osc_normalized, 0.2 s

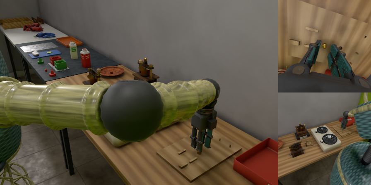R 699 -562 63, 1 0 -100, 99 -10 1, 32. Base. Camera 22 -1004 667, 57 69 -44, 77 -64 -1

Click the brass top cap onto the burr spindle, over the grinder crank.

[0.000, 0.000, 0.000, 0.000, 0.000, 0.000, 0.43, 0.000, 0.000, 0.000]
